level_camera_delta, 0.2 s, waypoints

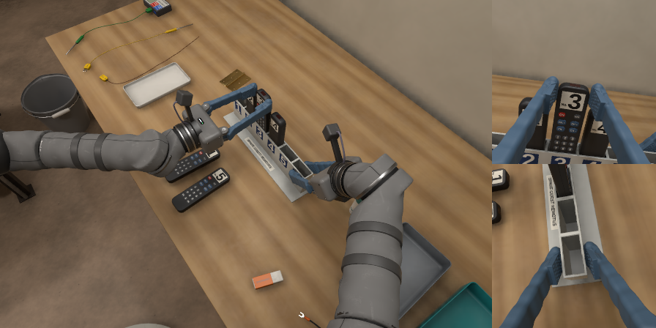R 120 674 397, -35 77 54, 84 -1 55, 26. L 18 556 515, 84 -3 55, 55 0 -84, 40. Camera 736, -1 85 53, 100 2 0

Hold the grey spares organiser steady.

R500500500500500500475 L500518500500500501490
